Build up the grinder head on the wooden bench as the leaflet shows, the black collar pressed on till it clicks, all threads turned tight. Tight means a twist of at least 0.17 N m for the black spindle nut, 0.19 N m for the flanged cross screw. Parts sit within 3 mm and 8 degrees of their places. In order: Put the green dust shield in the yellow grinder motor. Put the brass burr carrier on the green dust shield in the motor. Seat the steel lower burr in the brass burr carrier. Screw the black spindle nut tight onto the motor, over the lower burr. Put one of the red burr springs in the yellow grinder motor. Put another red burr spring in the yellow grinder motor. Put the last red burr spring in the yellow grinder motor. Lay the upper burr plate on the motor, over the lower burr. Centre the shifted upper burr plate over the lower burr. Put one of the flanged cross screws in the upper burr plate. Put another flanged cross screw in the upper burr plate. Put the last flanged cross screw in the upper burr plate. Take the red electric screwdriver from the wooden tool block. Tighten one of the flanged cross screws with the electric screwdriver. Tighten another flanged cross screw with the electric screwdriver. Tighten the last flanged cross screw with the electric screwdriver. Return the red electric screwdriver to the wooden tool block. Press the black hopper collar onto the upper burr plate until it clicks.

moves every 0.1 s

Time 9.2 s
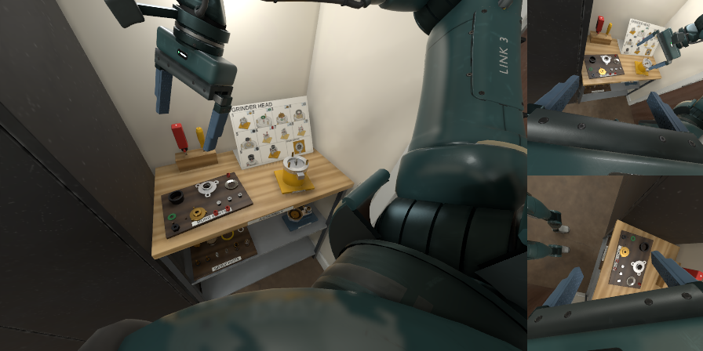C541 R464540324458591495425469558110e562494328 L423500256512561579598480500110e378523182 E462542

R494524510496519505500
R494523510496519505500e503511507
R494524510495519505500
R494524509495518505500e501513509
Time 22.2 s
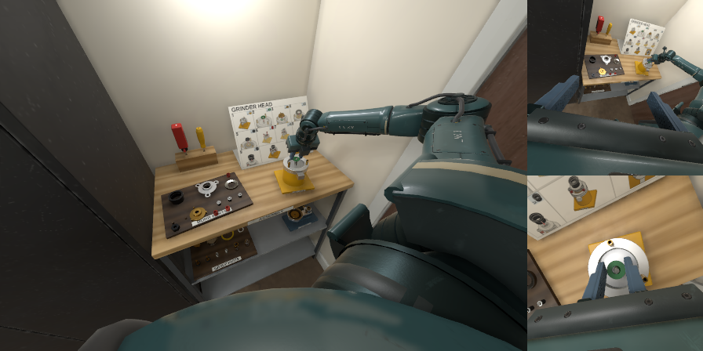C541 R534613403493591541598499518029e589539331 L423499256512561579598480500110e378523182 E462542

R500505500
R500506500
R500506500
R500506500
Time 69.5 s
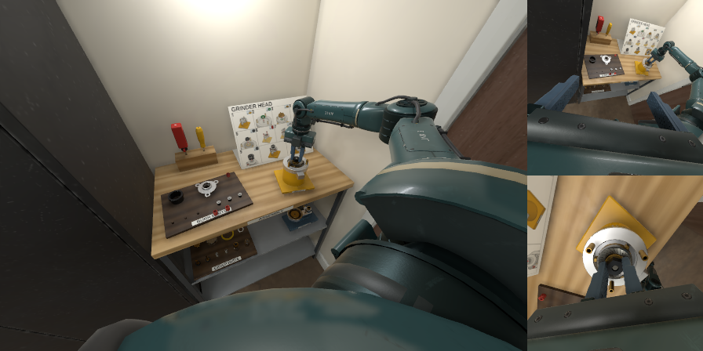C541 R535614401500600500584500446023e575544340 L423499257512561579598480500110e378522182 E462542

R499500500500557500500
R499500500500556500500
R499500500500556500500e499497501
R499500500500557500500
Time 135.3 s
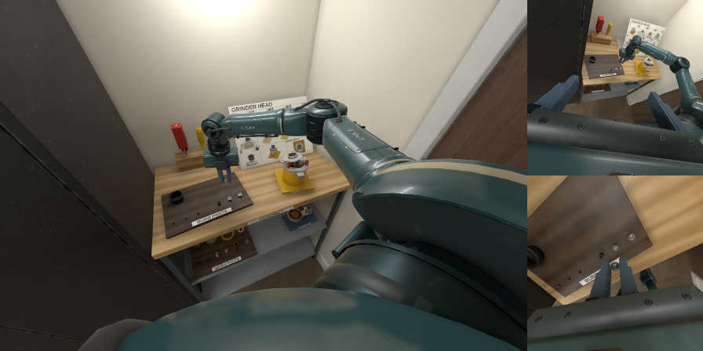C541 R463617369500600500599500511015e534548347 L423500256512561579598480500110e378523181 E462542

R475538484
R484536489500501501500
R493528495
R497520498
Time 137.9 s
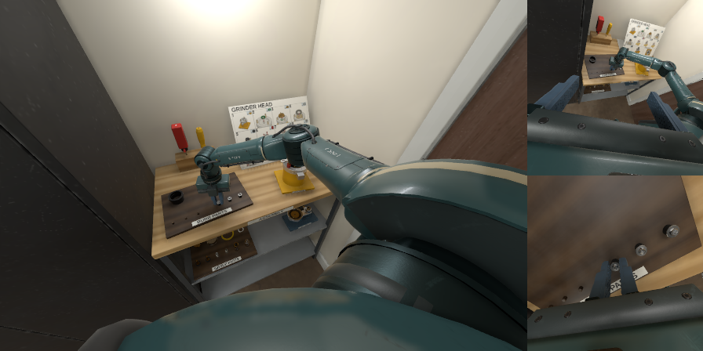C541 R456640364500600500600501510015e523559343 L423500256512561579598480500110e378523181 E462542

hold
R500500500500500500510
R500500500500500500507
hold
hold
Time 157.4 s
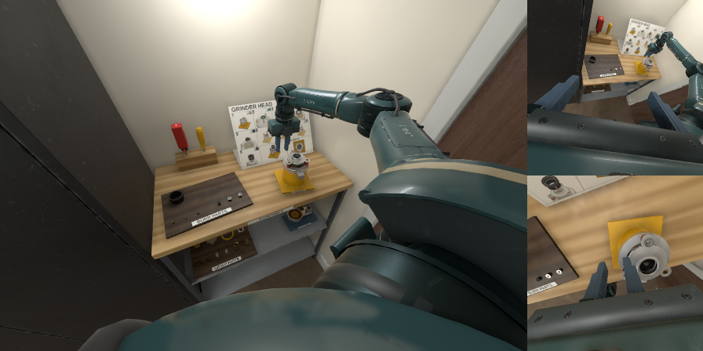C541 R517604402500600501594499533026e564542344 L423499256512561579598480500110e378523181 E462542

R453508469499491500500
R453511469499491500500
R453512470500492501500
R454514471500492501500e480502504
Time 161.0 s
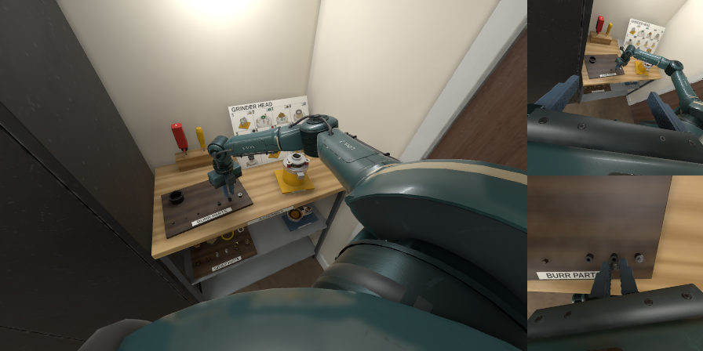C541 R467631369500600500577500564015e535554346 L423499256512560579598480500110e378523181 E462542

R528459512500503500500e531476504
R535464515
R541470517499502500500
R544475517499503500500
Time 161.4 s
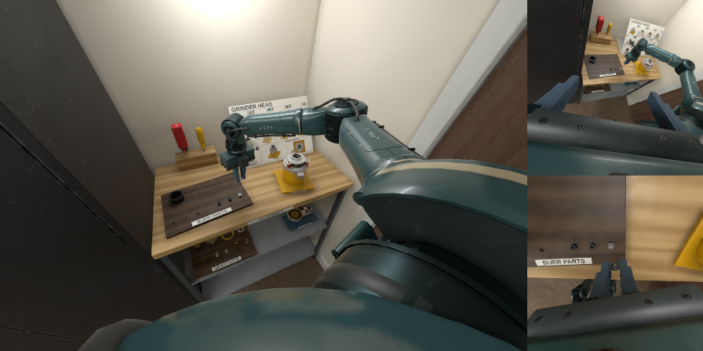C541 R480616375499600500579500561015e549545347 L423499256512560579598480500110e378523181 E462542

R545478519500503500500
R546481519500503499500
R548483520500503499500
R548486520500503500500
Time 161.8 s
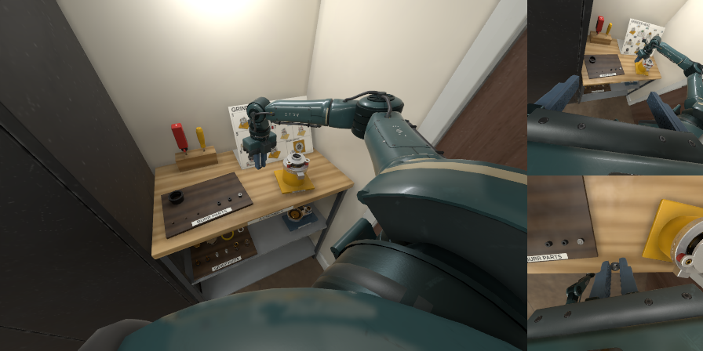C541 R500608383500600500582500558015e563542344 L423499256512560579598480500110e378523181 E462542

R548489520500503500500
R547492519500503500500
R542496517
R535500514500502499500
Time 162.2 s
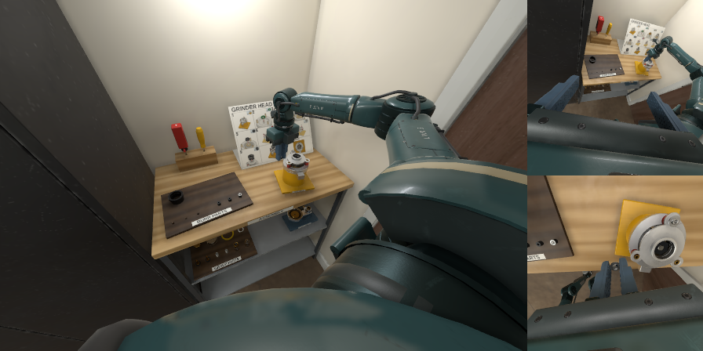C541 R519604391499600500584500555015e574542340 L423499256512560579598480500110e378523181 E462542

R524504510500502499500
R514506506500502500500
R506505503
hold
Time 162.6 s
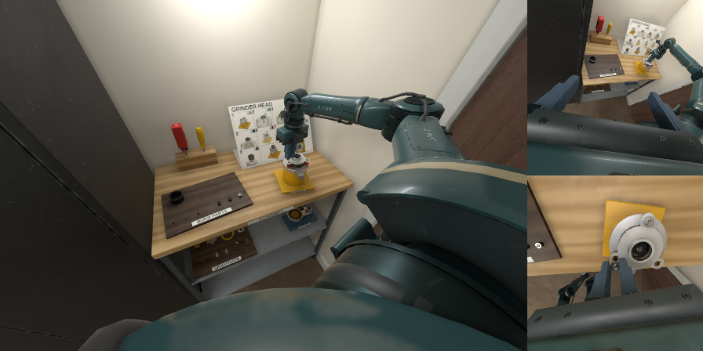C541 R526606394500600500585500553015e577542339 L423499256512561579598480500110e378523181 E462542

hold
hold
R500501500
R500503500
R500505499
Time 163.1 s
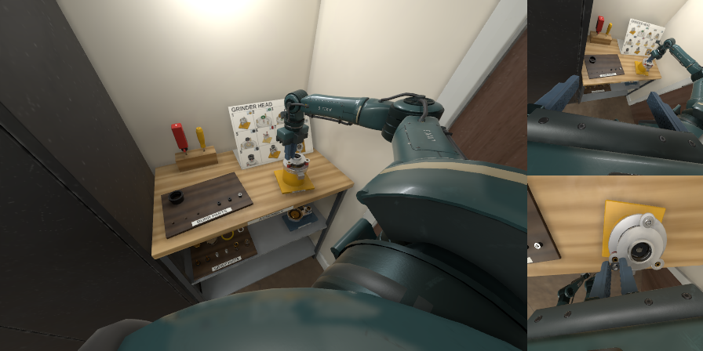C541 R526607394500600500585500553015e577542339 L423499256512561579598480500110e378523181 E462542

R500506499
R500505500
R500505500
R499505500
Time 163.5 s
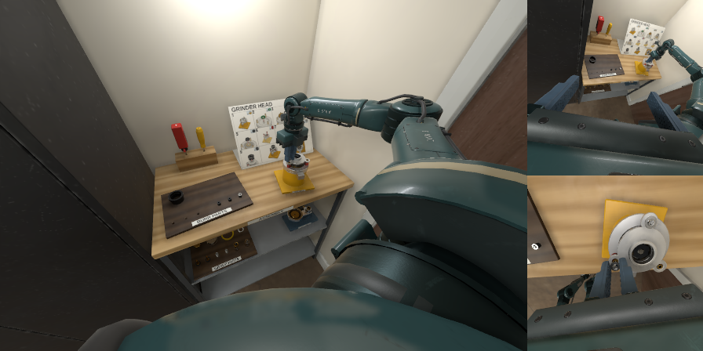C541 R526609394500600500585500553015e577543339 L423499256512561579598480500110e378523181 E462542

R500505500
R500505500
R500506500
R500506500
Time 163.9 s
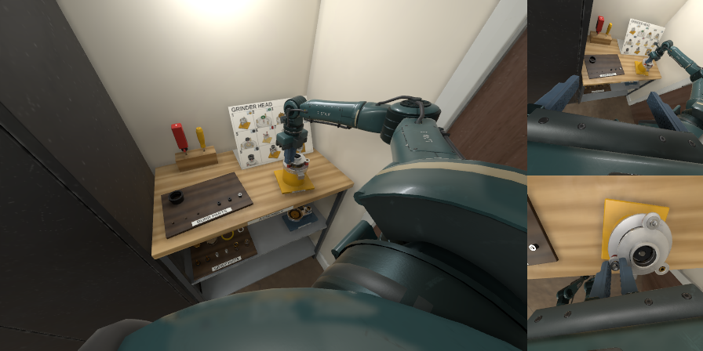C541 R526611394500600500585500553015e576544339 L423499256512561579598480500110e378523181 E462542

R500505500e499498501
R500500500
hold
hold
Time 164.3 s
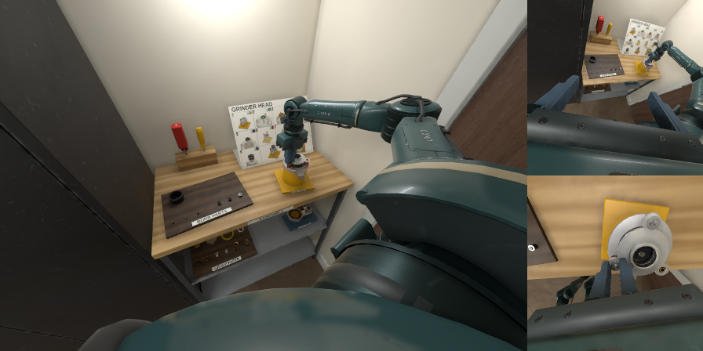C541 R526611394500600500585500553015e576543339 L423499256512561579598480500110e378523181 E462542

hold
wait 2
R499500500500500500510
R499500500500500500507
hold
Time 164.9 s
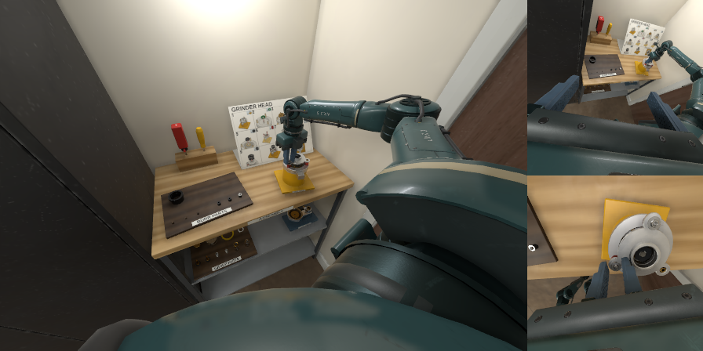C541 R526611394500600500585500553022e576543339 L423499256512561579598480500110e378522181 E462542

hold
hold
R500496500
R500490500
R500486500
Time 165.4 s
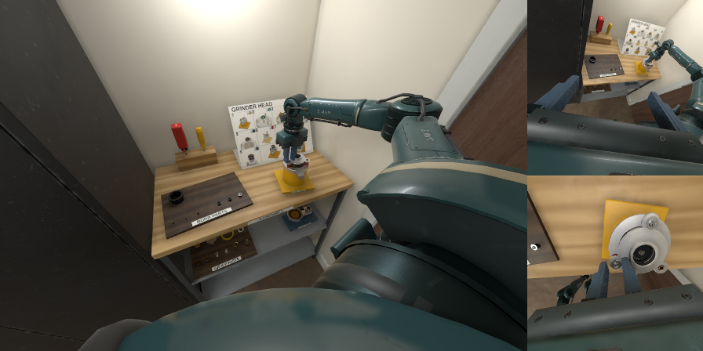C541 R526609394500600500585500553022e576542339 L423499256512561579598480500110e378522181 E462542

R499485500500500500504
R488487496500496500500
R474490490500492500500
R460498484500490500500
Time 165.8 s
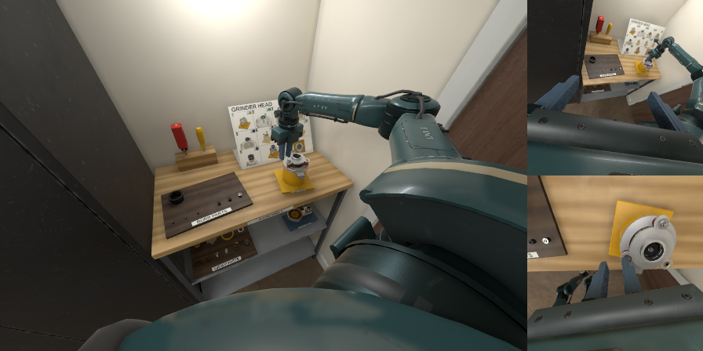C541 R519604391499600500581500559022e575541340 L423499256512561579598480500110e378522181 E462542

R452505481500490500500
R449513480500490500500
R449517481500490500500
R451521481500490500500
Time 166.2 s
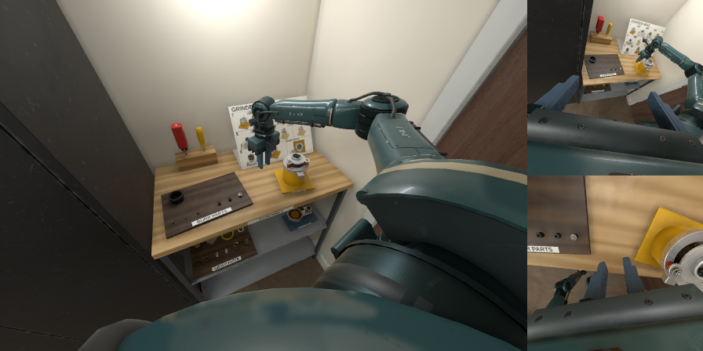C541 R498609383500600500572500570026e564543344 L423499256512561579598480500110e378522181 E462542

R452524481500490500500
R456529483500491500500
R459533484500491500500
R468535488500492500500
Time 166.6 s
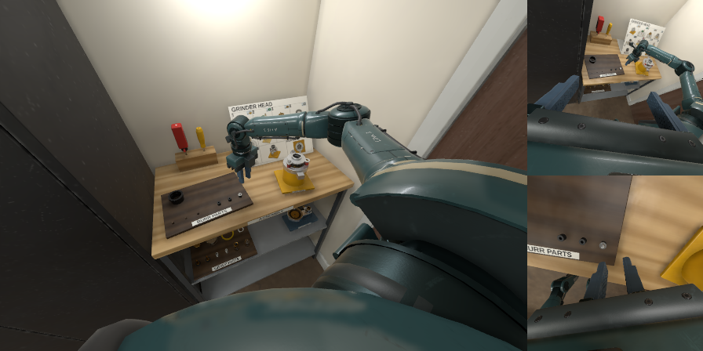C541 R480622376500600500562500579026e549548347 L423499256512561579598480500110e378522181 E462542

R477534491500494501500
R488528495500496501500
R495520498
R499511500500499500500
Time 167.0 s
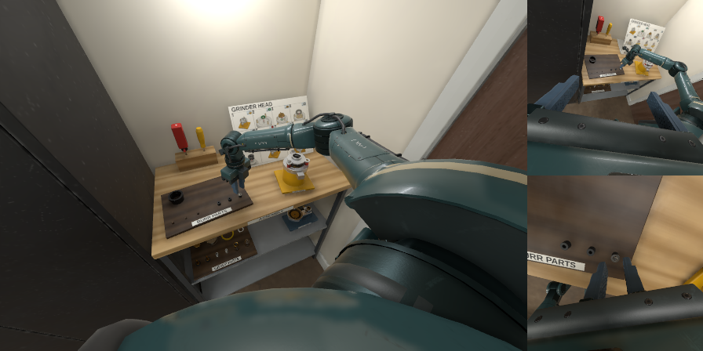C541 R475632374500600500558501582026e542554346 L423499256512561579598480500110e378522181 E462542

hold
hold
hold
R500507500
R500514500
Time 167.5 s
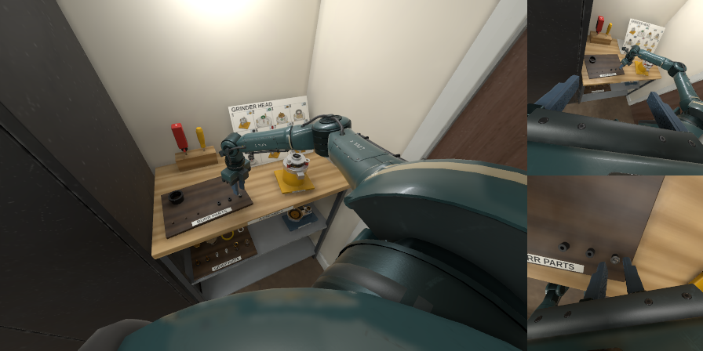C541 R475635374500600500557500582026e541555346 L423499256512560579598480500110e378522181 E462542

R500516500
R501513501
R500507500
R500503499
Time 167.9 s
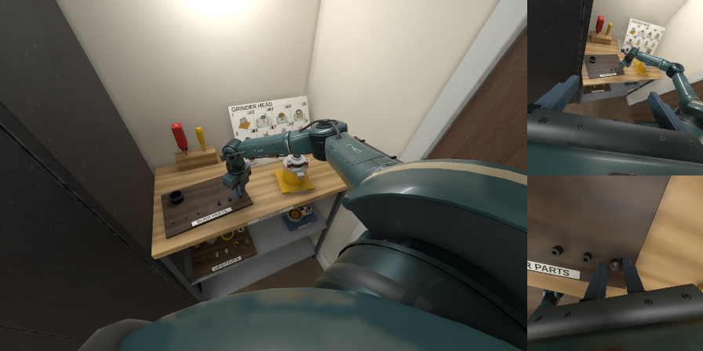C541 R475639374500600500557500582026e540558346 L423499256512561579598480500110e378523181 E462542

hold
hold
R500500500500500500484
hold
hold
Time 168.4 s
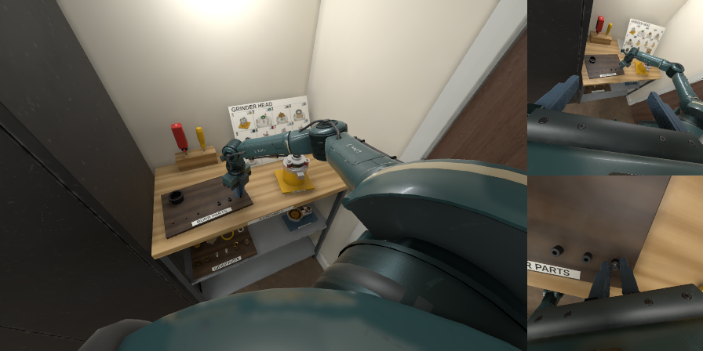C541 R475639374500600500557500582015e540558346 L423499256512561579598480500110e378523181 E462542

hold
hold
hold
R500488500
R502476501500499500500
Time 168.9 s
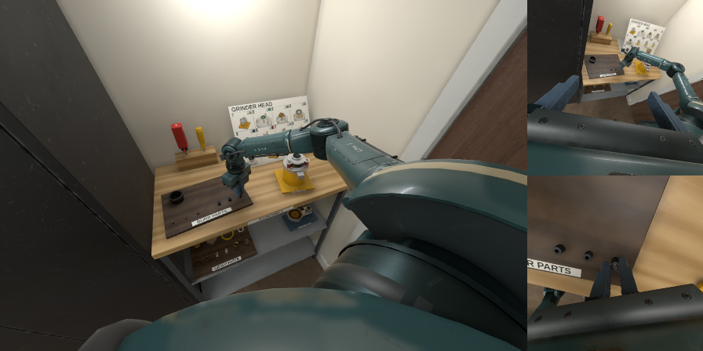C541 R475636374500600500557500582015e540557346 L423499256512561579598480500110e378523181 E462542

R512463505500498500500
R524458508500496500500
R535459512500495500500
R542465514500495500500
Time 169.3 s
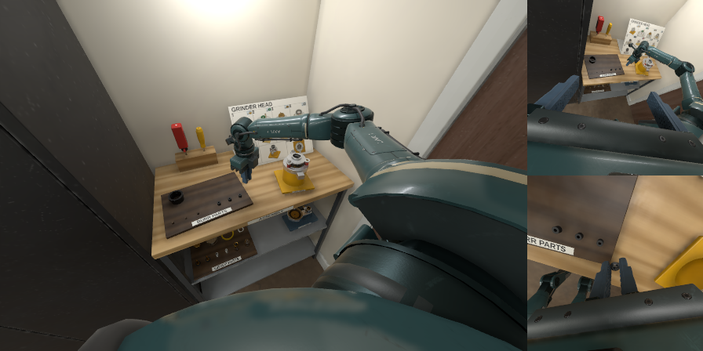C541 R486620378499600500552500585015e551549347 L423499256512560579598480500110e378523181 E462542

R547472516500495500500
R549476517500495500500
R551479517499495499500
R552481517499495499500
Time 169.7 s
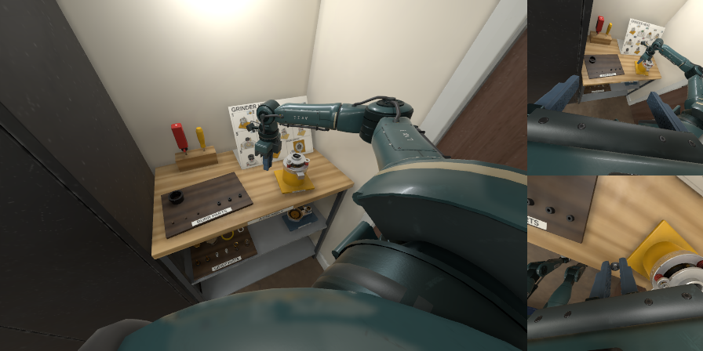C541 R507610385500600500546500589015e567545343 L423499256512560579598480500110e378523181 E462542

R553484518500495500500
R553487519500494500500e530491487
R553490519500494500500
R552492518500495499500
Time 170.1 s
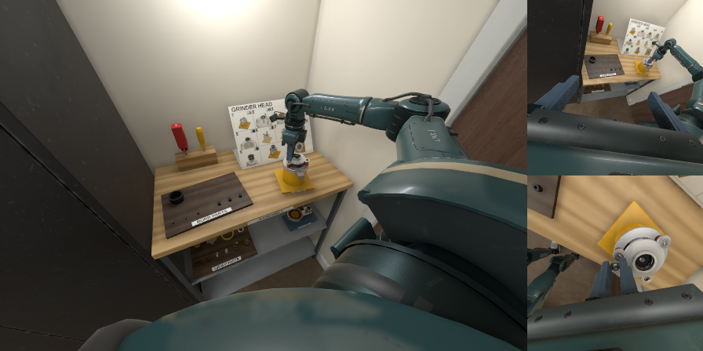C541 R529605392499600500539500592015e579542338 L423499256512560579598480500110e378523181 E462542

R548496516500495499500
R540499513500495500500
R528504509500496500500
R517506506501497500500
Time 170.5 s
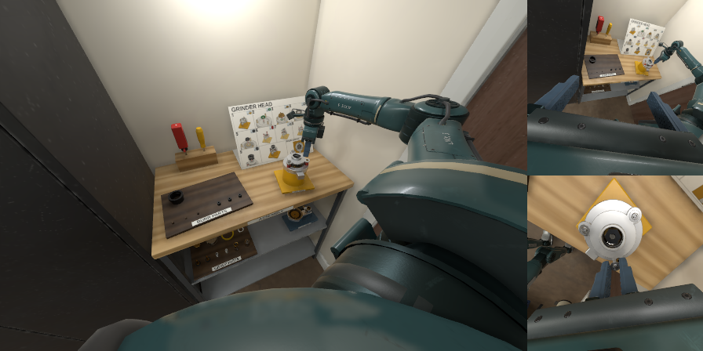C541 R544605397500600500533500594015e584542335 L423499256512560579598480500110e378523181 E462542

R507505503
R502502501500499499500
hold
hold
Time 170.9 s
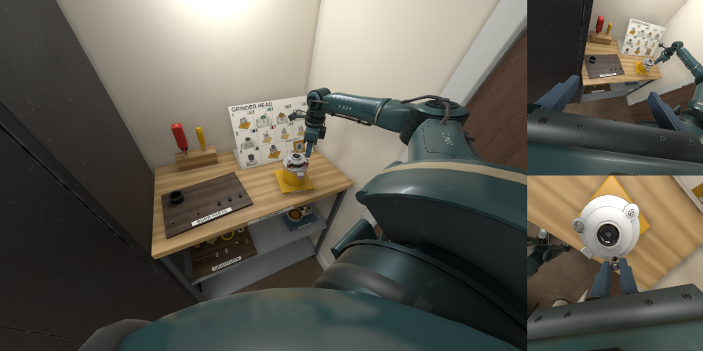C541 R545606398500600500531500595015e585542334 L423499256512561579598480500110e378523181 E462542

R500501500
R500502500
R500504499
R500505499
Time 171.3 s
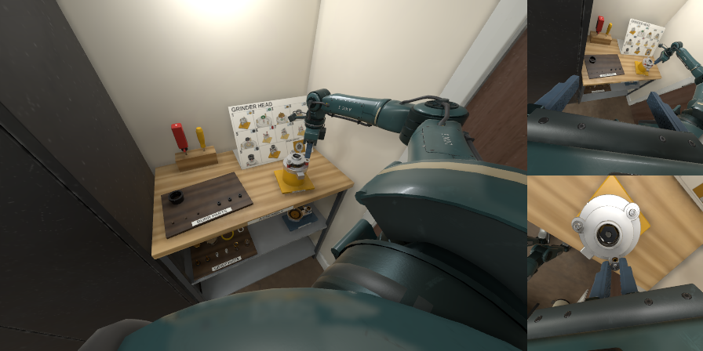C541 R545607397501600500531500595015e585542334 L423499256512561579598480500110e378523181 E462542

R500506500
R500505500
R500505500
R500505500
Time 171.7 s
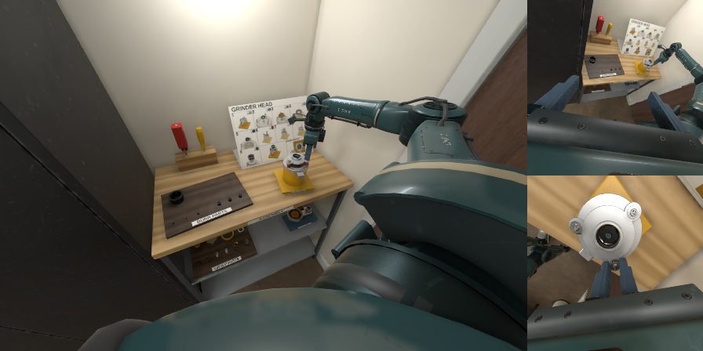C541 R545609398501600500532500595015e584543335 L423499256512561579598480500110e378523181 E462542

R500506500
R500506500
R500505500
R500505500
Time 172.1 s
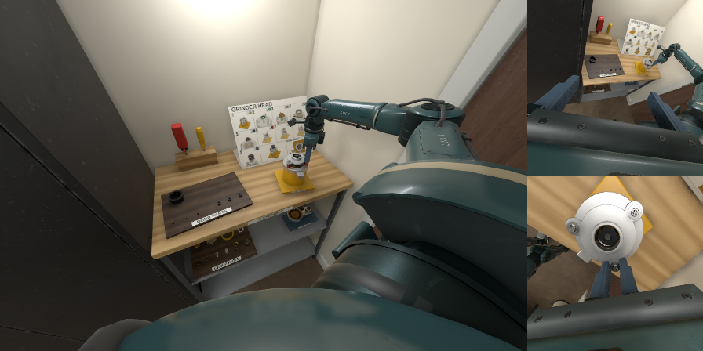C541 R545611398500600500531499595015e584543335 L423499256512561579598480500110e378523181 E462542

R500505500
R500500500
hold
hold
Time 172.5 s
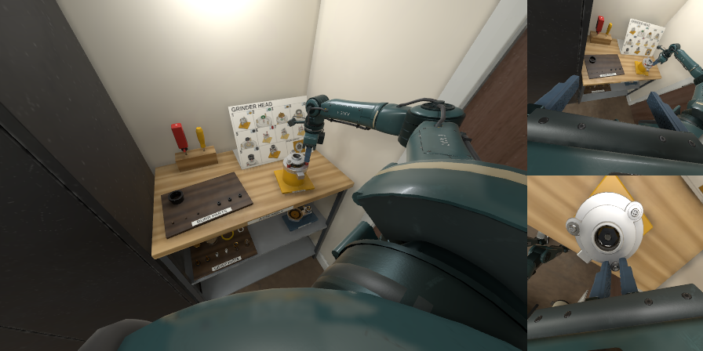C541 R545611398500600500531499595015e584544335 L423499256512561579598480500110e378523181 E462542

hold
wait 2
R500500500500500500510
R500500500500500501507
hold
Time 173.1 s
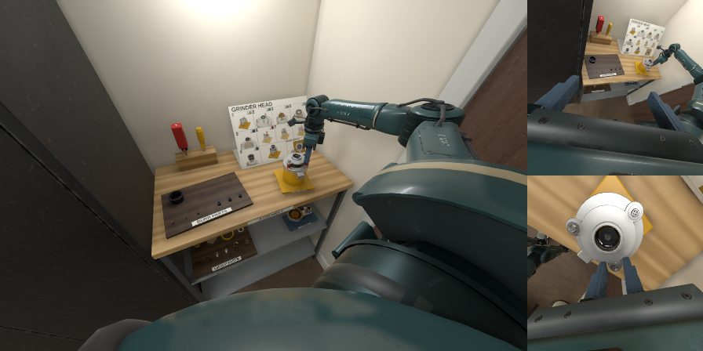C541 R545611398500600500531500595024e584544335 L423499256512561579598480500110e378522181 E462542

R500500500500500500500
R500498500
R500491500
R500483500
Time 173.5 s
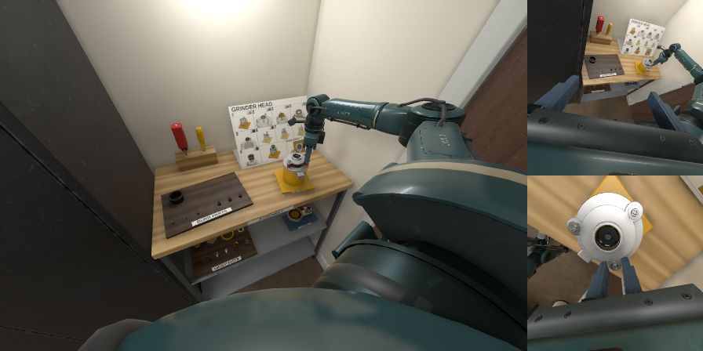C541 R545610397500600500531500595022e585543334 L423499256512561579598480500110e378522181 E462542

R500476500
R500475500
R500479500
R500486500
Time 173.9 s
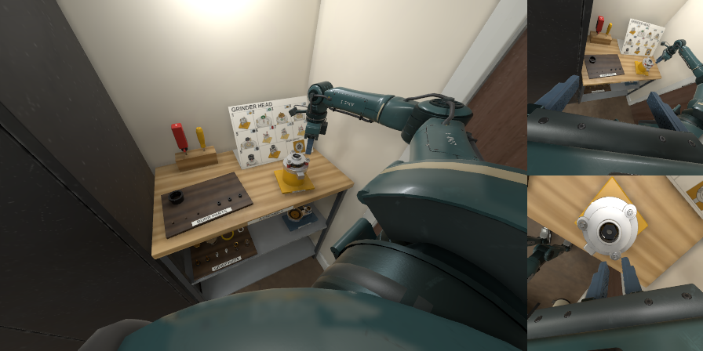C541 R545600398500600501531500595022e585542334 L423499256512561579598480500110e378523181 E462542

R500493500
hold
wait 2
R501501500
R502501500 B501501500
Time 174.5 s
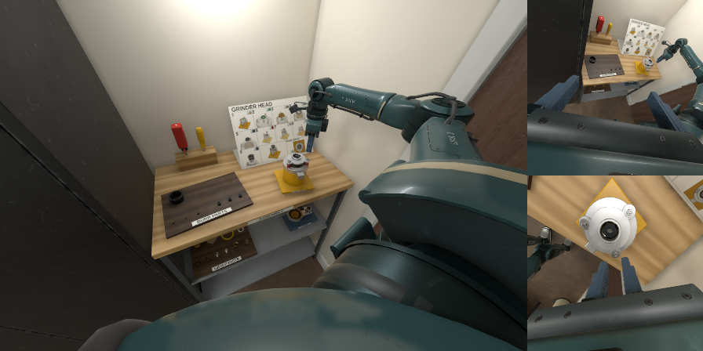C541 R545599398500600500531500595022e585541334 L423499256512561579598480500110e378523181 E462542

R504500499 B502502501
R505500499 B502502502
R506500499 B503503502
R508500499500501500500 B503504502
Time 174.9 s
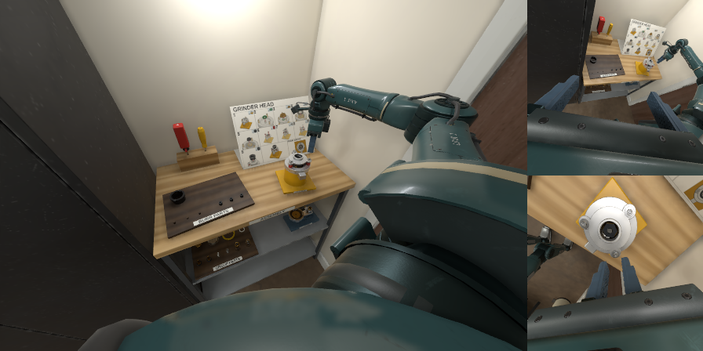C541 R547599397500600500531500595022e586541333 L423499256512561579598480500110e378523181 E462542

R509500499 B504504502
R510500498 B505505503
R512500498 B506506503
R514500498500501500500 B507507504
